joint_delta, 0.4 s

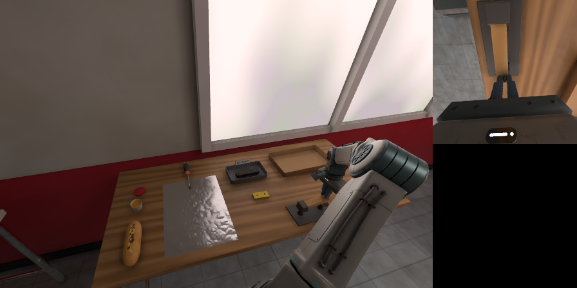R joints 71 50 25 83 -30 50 53, 395 -512 99, -2 -9 -100, 100 3 -2, 9. Torso joints 599. Base. Camera 9 124 768, 78 -24 -57, -29 -96 0

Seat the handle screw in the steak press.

R562528612499390543080492 B500500500
